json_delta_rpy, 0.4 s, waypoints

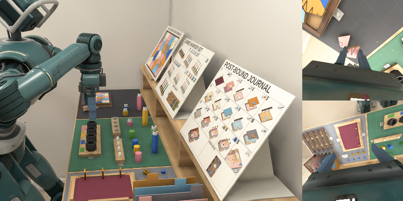R 311 -332 290, 1 0 -100, 0 100 0, 110. L 275 408 52, -1 -1 -100, 45 -89 0, 32. Base. Camera 325 -1344 652, 16 94 -31, 99 -16 2

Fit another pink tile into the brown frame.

{"right": {"position": {"x": -0.4, "y": 0.2, "z": 0.3}, "rotation": {"roll": 0.2, "pitch": 0.7, "yaw": 0.0}}, "left": {"position": {"x": -1.9, "y": 87.9, "z": 0.1}, "rotation": {"roll": 0.3, "pitch": 0.1, "yaw": -17.3}, "grip": 0.24}, "base": {"forward": 0.3, "left": -0.4, "turn_left": 0.0}}
